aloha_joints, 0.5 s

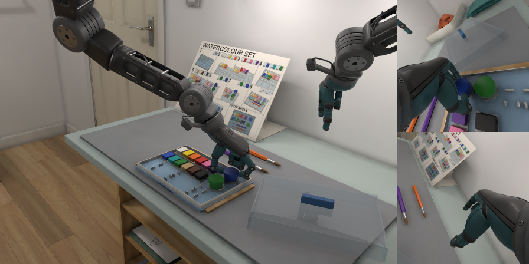R joints 3 83 -66 131 -13 -43 90, 286 -303 179, -1 0 -100, 99 13 -1, 53, tips 15 0 124, 15 93 125, 6 43 75, -10 40 66. L joints 24 19 -98 89 22 -32 2, 168 -96 28, 0 0 -100, -2 100 0, 23, tips 17 -21 105, 17 -73 107, 6 -45 63, -10 -43 56. Torso joints 556. Base. Camera -618 -257 507, 87 28 -41, 32 -95 3
[0.426, 0.332, -1.719, 1.556, 0.381, -0.552, 0.029, 0.23, 0.017, -0.021, 0.105, 0.017, -0.073, 0.107, 0.006, -0.045, 0.063, -0.010, -0.043, 0.056, 0.053, 1.452, -1.149, 2.281, -0.235, -0.745, 1.575, 0.56, 0.015, 0.000, 0.124, 0.015, 0.093, 0.125, 0.006, 0.043, 0.075, -0.010, 0.040, 0.066, 0.556, 0.000, 0.000, 0.000]

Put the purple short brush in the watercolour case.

[0.433, 0.353, -1.710, 1.615, 0.377, -0.597, 0.039, 0.33, 0.016, -0.015, 0.107, 0.016, -0.079, 0.108, 0.006, -0.044, 0.072, -0.010, -0.040, 0.064, 0.056, 1.383, -1.147, 2.299, -0.215, -0.839, 1.548, 0.21, 0.017, 0.023, 0.107, 0.017, 0.068, 0.107, 0.006, 0.043, 0.075, -0.010, 0.040, 0.066, 0.556, 0.000, 0.000, 0.000]
